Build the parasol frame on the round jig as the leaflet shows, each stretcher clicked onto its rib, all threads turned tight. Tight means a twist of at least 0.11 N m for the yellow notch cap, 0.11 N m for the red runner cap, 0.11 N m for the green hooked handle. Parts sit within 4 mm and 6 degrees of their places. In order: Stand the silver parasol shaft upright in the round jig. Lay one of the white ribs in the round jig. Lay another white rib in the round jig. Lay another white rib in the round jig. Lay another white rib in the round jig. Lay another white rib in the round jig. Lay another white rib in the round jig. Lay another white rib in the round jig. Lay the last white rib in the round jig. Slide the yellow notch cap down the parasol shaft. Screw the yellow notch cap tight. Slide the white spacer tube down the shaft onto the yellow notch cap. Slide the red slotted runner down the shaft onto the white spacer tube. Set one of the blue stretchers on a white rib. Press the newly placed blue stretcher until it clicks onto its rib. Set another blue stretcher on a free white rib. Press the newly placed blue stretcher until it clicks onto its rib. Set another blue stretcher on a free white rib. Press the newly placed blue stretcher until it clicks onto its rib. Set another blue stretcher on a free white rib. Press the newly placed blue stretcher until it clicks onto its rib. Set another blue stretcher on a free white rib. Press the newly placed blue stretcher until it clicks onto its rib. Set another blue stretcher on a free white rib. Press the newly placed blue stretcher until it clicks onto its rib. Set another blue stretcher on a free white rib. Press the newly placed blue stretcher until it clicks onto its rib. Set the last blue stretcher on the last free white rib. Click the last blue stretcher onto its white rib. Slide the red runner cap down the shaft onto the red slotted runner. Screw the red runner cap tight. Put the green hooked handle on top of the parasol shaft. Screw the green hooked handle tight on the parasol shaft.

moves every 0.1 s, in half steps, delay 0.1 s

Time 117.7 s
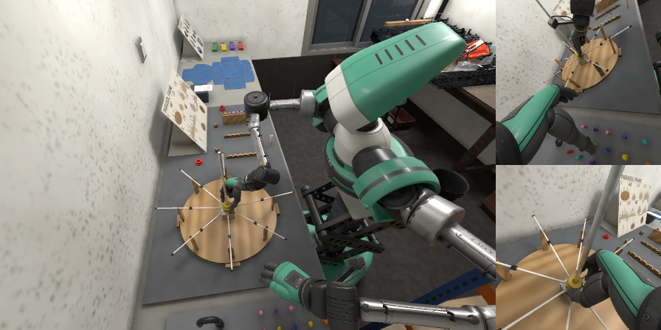C547 R477683374468590471432499574019t515523624i515571626m506543573r490540564l479539559e506630453 L523664297500600500568500427096t515512623i521394624m504394625r488393622l472396602e620610273

hold
R500498500500492500500t500497500i500502500
R500498500500472500500m500500501r500500501
R497496503500448500500t500498500e507482562
R495496504500420500500
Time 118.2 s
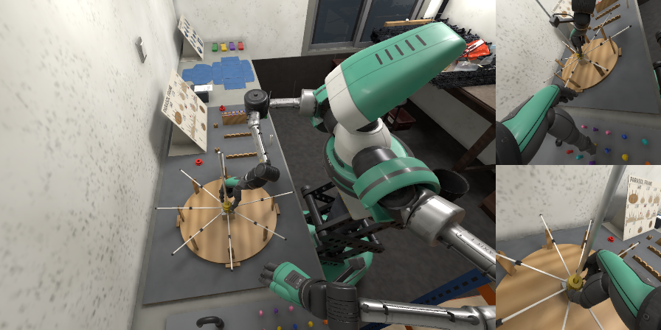C547 R477683374472590467423499564023t515521624i515573626m506544574r490540566l479539559e506630456 L523664297500600500568500427096t515512623i521394624m504394625r488393622l472396602e620610273

R493496505500398500500e529480620
R493498505499388498500e538484616
R493496503500392500500e536484589
R492496501498410501500e526476550
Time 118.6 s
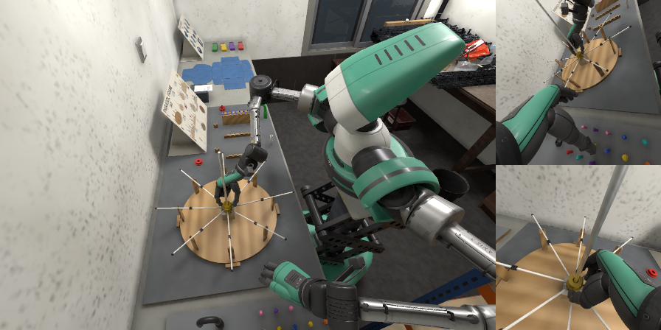C547 R477682375502591459400500496023t515520624i515573626m506544574r490540566l479539559e511626477 L523664297500600500568500427096t515512623i521394624m504394625r488393622l472396602e620610273

R493496498498428501500e513474523
R493496498498436501500
R493498498498438501500
R490496497498440501500
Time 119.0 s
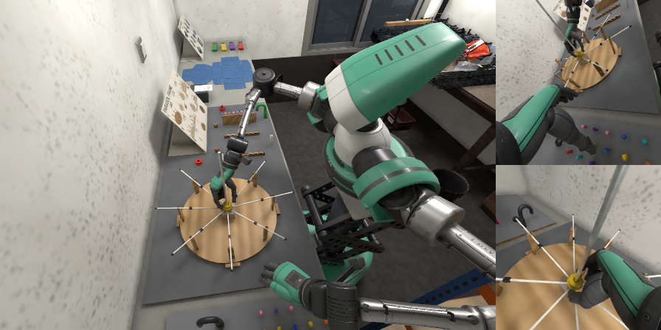C547 R477682375522591466416500445023t515520624i515573626m506544574r490540566l479539559e515622484 L523664297500600500568500427096t515512623i521394624m504394625r488393622l472396602e620610273

R494498496500440500500e489556483
R498500494500436500500e487580471
R498502494500420500500
R497500493500402500500
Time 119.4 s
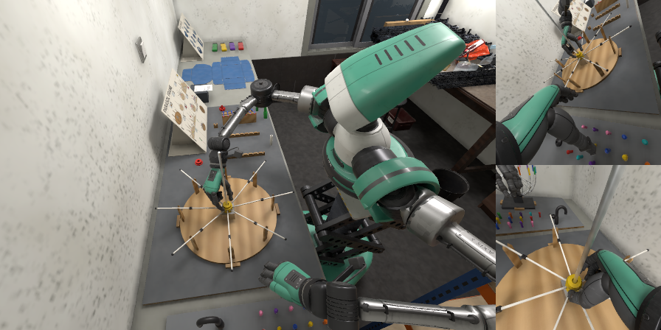C547 R476682374536591479450500414023t515520624i515573626m506544574r490540566l479539559e512631480 L523664297500600500568500427096t515512623i521394624m504394625r488393622l472396602e620610273

R498500490500396500500
R500500489498398501500t500502500i500498500
R502502493500410500500
R502502495501430502500i500497500
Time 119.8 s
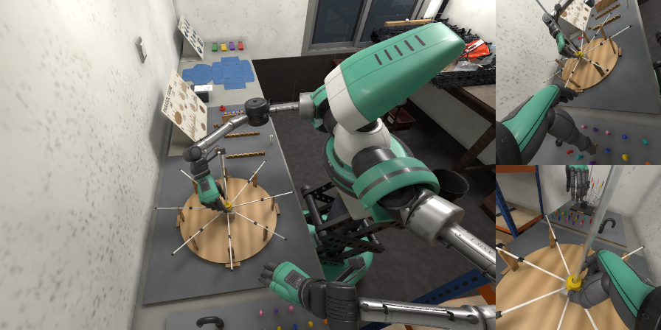C547 R476682373541591508521499402022t515521624i515572626m506544574r490540566l479539559e507639456 L523664297500600500568500427096t515512623i521394624m504394625r488393622l472396602e620610273

R500500500501458502500t500505500i500493500
R499500503503482501500
R499500503t500505500i500494499
Rt500501500i500496499
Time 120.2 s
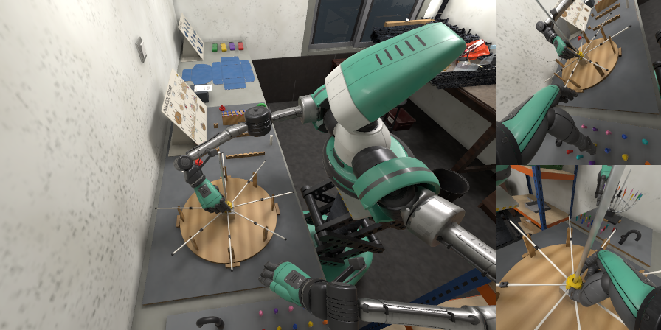C547 R476682373537591519546499411016t515525625i515568626m506544574r490540566l479539559e507637438 L523664297500600500568500427096t515512623i521394624m504394625r488393622l472396602e620610273

Rt501506499i501491498m500500499r500500499
Rt501511497i502486496m500500497r500500497l500500497
Rt501515496i502482495
Rt501514496i502483495m500500497r500500497
R499500503500516500500m500500497r500500497l501501498
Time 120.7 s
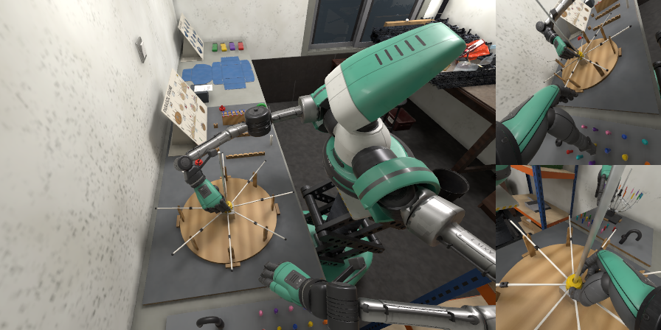C547 R476682373537591519546500411014t515527624i515566626m506544572r490540564l479539557e507637437 L523664297500600500568500427096t515512623i521394624m504394625r488393622l472396602e620610273

R498500505500540500500m500500497l501501498e493504578
R497502510500568500500m500500497r500500497l501501498
R498502511500590500500m500500497r500500497l500500498
R501502513500604500500e524496652
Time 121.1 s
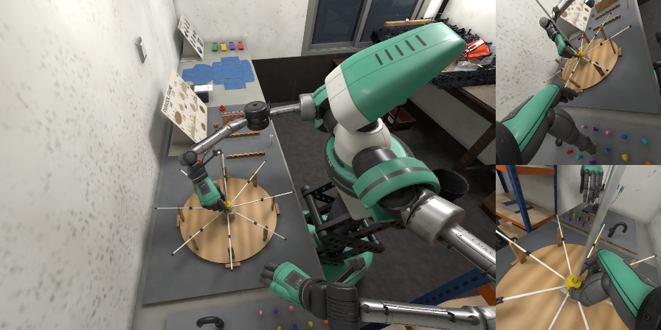C547 R476682373541591509521500402013t515526624i515566626m507544568r491540561l479540555e506638451 L523664297500600500568500427096t515512623i521394624m504394625r488393622l472396602e620610273

R501502513501608502500m500500497r499501497l500500498e533472635
R504502511498598501500e531454604
R505502509498580501500m500500497l500501498e524450568
R505502507499568498500e518454540
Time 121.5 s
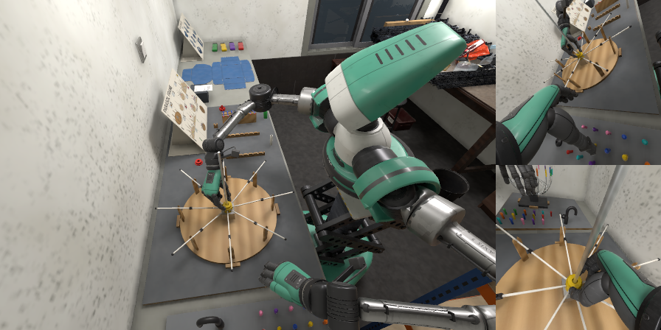C547 R476682374535591479449500414013t515526624i515566626m507544565r490541557l479541552e512633478 L523664297500600500568500427096t515512623i521394624m504394625r488393622l472396602e620610273

R506500504499564498500m500501498r500502499l500501499e510452522
R508502505500564500500
R510502503500564500500
R508502503499564498500e496500491
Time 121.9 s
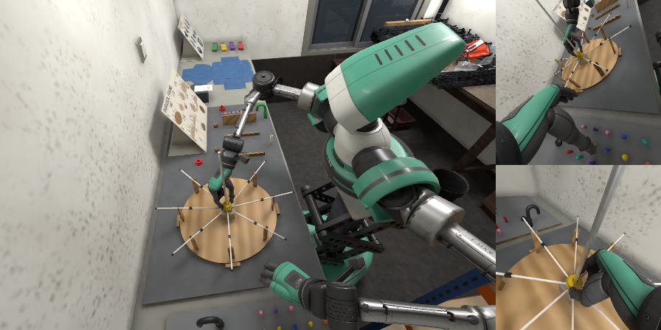C547 R476683374521591464415499447014t515527624i515566626m507545563r490542556l478542551e515625484 L523665297500600500568500427096t515512623i521394624m504394625r488393622l472396602e620610273

R509502501501576497500
R511502500502594499500
R512502498500608500500e463514409
R511502496500612500500e462512380
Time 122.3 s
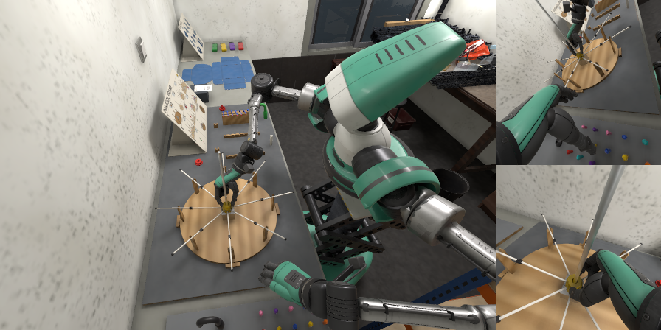C547 R477683375499591458400499502014t515527624i515566626m507545562r490542556l478542551e512626479 L523664297500600500568500427096t515512623i521394624m504394625r488393622l472396602e620610273

R510500494500600500500e471516380
R509500495502578499500e485518399
R507500495501550497500t501507498i501492498e494514434
R504500499501524497500t501500500i500499500
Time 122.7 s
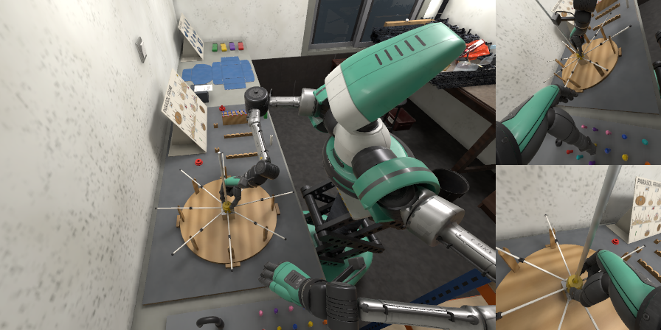C547 R477683374471590468425499566014t514526624i515565626m507545562r490542556l478542551e506629457 L523664297500600500568500427096t515512623i521394624m504394625r488393622l472396602e620610273

R504500499t501499500i500501500
Rt501498500i500501500
Rt500498500i500501500
Rt500497500i500502499
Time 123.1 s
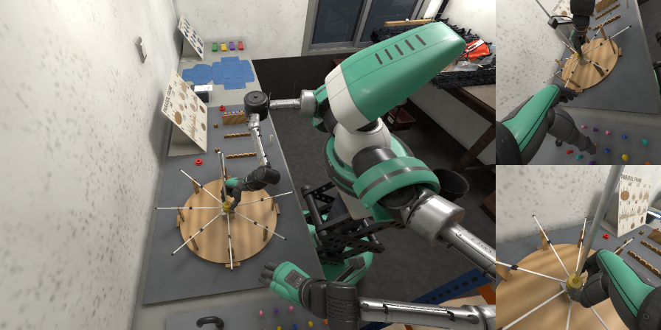C547 R477683374468590471432500574017t514525624i515568626m507545562r490542556l478542551e506630453 L523664297500600500568500427096t515512623i521394624m504394625r488393622l472396602e620610273

Rt500499500
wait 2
Rm500500501
Ri500501500m500499505r500498503l500500503
Rt501500500m500498507r500498506l500499504
